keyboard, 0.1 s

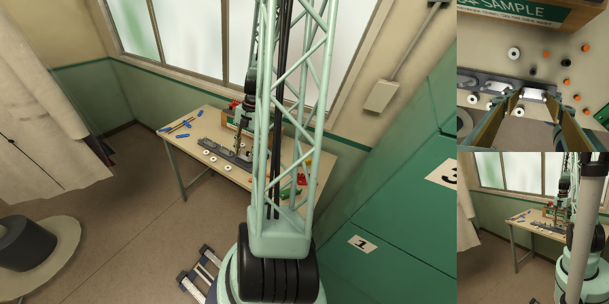R 82 594 643, -8 99 -8, 81 2 -58, 70. Base. Camera 665, 0 68 74, 100 0 0

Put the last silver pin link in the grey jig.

> f1 s1 x12
